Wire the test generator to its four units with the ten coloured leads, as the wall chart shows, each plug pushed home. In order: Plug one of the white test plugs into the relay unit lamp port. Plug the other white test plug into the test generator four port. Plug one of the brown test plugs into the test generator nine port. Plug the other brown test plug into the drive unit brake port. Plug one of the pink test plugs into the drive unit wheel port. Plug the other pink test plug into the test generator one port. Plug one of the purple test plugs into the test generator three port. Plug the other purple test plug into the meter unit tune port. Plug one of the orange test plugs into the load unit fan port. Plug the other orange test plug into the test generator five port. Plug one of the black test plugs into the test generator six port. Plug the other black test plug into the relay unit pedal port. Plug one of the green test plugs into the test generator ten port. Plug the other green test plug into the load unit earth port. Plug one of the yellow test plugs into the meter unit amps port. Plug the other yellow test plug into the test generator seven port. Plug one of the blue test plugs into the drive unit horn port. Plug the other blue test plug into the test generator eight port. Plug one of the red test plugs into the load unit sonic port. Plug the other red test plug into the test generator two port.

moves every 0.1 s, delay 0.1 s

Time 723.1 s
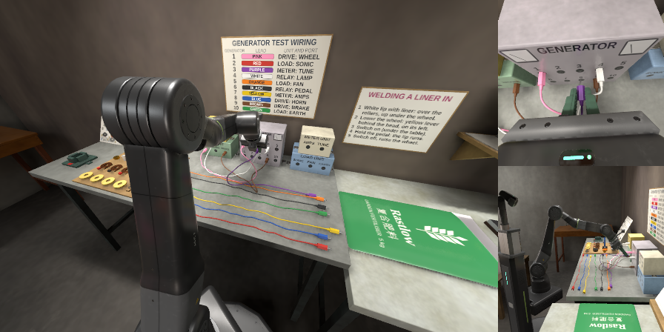C534 R509595427518579559596500471015e468517312 E458534

hold
hold
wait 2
R501500504
R503500509
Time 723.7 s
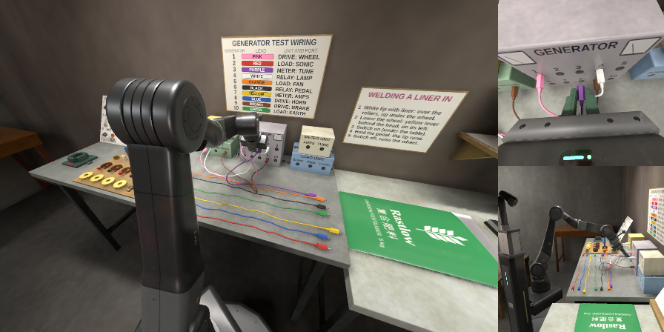C534 R509595428518579559596500470015e468517313 E458534

R503500510
R502499507
R502498506
R502499507
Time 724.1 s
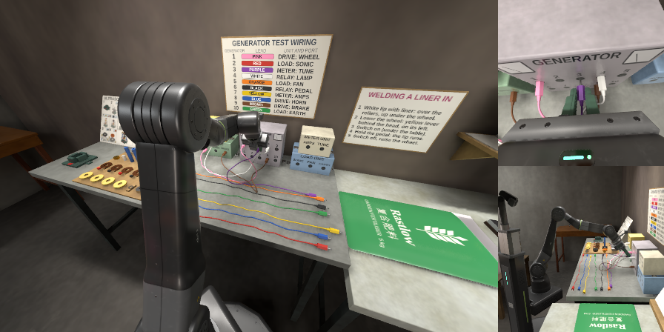C534 R510595432518579559596500470015e469518316 E458534

R503499508
R503499509
R503499509
R503500510
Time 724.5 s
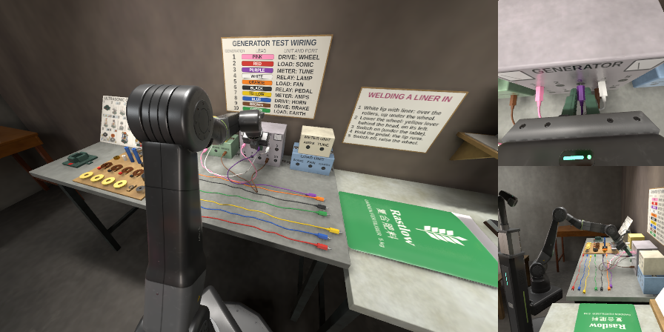C534 R511595435518580558596500471015e470520320 E458534

hold
hold
R500499502
R499499498
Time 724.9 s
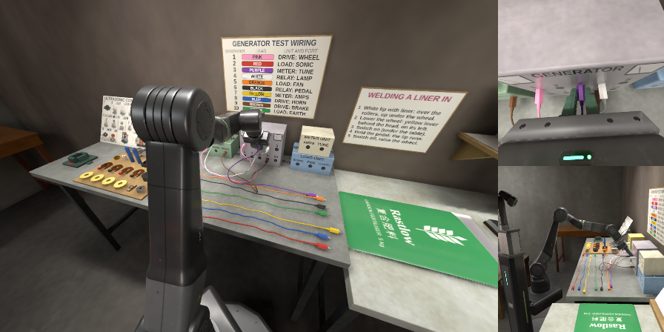C534 R512595436518580558596500471015e470520320 E458534

hold
R499499498
R499499498
hold
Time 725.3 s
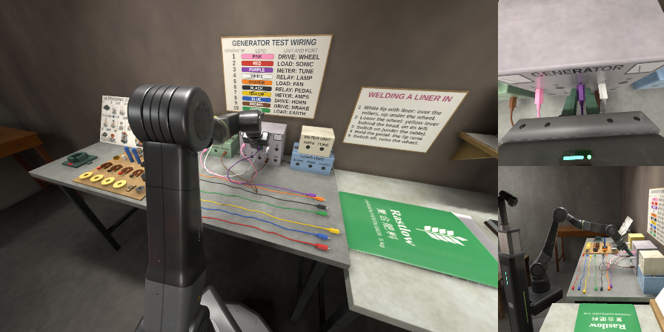C534 R511596435518579559596500470015e469519318 E458534

R499499498500500500511
hold
hold
hold
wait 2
